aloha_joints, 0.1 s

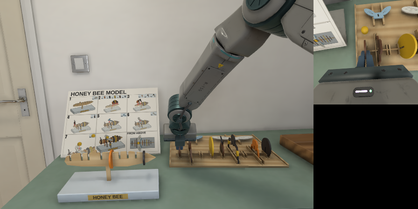R joints -9 50 17 86 104 -26 86, 747 183 57, 61 -5 -79, -9 -100 0, 4. Torso joints 487. Base. Camera 45 264 355, 98 0 -18, -1 -100 -4
[-0.149, 0.881, 0.293, 1.505, 1.812, -0.452, 1.504, 0.03, 0.487, 0.000, 0.000, 0.000]

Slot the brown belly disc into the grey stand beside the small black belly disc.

[-0.124, 0.848, 0.333, 1.505, 1.862, -0.482, 1.437, 0.00, 0.487, 0.000, 0.000, 0.000]
